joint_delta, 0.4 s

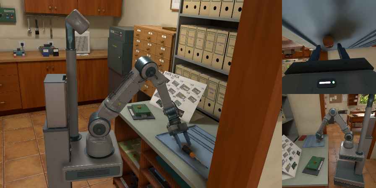R joints 6 31 21 121 -78 63 -34, 528 -78 42, 22 -73 -65, 96 28 1, 52. Torso joints 391. Base. Camera -33 -1119 750, 25 91 -35, 97 -24 7

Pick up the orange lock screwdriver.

R514527477497458475519500 B500500500
